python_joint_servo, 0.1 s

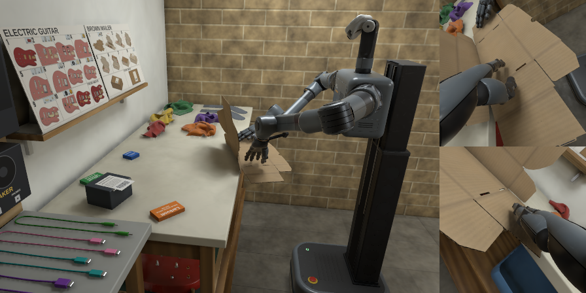R joints 9 84 -50 120 16 -18 55, 493 -269 814, 15 7 -99, 88 45 17, 29, tips 57 103 74, 33 143 96, 6 153 101, -22 145 97. L joints 61 78 -80 131 77 -48 -3, 442 150 867, -7 22 -97, -33 92 23, 51, tips 36 -80 100, 33 -142 97, 6 -153 101, -22 -144 97. Torso joints 645. Base. Camera 455 1445 1465, 12 -92 -37, -99 -14 2
right.servo_j([0.160, 1.472, -0.880, 2.095, 0.286, -0.314, 0.957])
right.gripper.move(0.029)
right.move_thumb(0.057, 0.103, 0.074)
right.move_index(0.033, 0.143, 0.096)
right.move_middle(0.006, 0.153, 0.101)
right.move_ring(-0.022, 0.145, 0.097)
left.servo_j([1.073, 1.365, -1.401, 2.282, 1.348, -0.834, -0.055])
left.gripper.move(0.051)
left.move_thumb(0.036, -0.080, 0.100)
left.move_index(0.033, -0.142, 0.097)
left.move_middle(0.006, -0.153, 0.101)
left.move_ring(-0.022, -0.144, 0.097)
torso.move(0.645)
base.move(0.000, 0.000, 0.000)

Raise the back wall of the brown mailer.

right.servo_j([0.258, 1.481, -0.984, 2.092, 0.392, -0.357, 0.905])
right.gripper.move(0.013)
right.move_thumb(0.058, 0.103, 0.074)
right.move_middle(0.006, 0.128, 0.121)
right.move_ring(-0.022, 0.145, 0.096)
left.servo_j([1.086, 1.335, -1.392, 2.213, 1.398, -0.846, -0.119])
left.gripper.move(0.052)
left.move_thumb(0.037, -0.080, 0.100)
left.move_index(0.034, -0.143, 0.096)
left.move_middle(0.006, -0.152, 0.102)
